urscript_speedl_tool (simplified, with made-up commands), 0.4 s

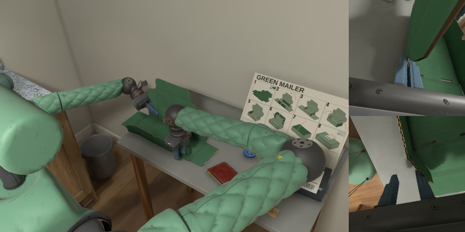R -48 961 938, 0 100 0, 64 0 77, 33. L -154 960 1227, 70 42 -57, -63 0 -77, 3. Base. Camera 1007, -5 63 78, 100 7 0

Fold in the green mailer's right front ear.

right: speedl(in_tool([0.083, 0.060, 0.001, 0.00, -0.01, 0.00]), a=5)
right: rq_move(129)
left: speedl(in_tool([0.000, 0.000, 0.000, 0.00, 0.00, 0.00]), a=5)
left: rq_move(255)
set_base([0.000, 0.000, 0.000])
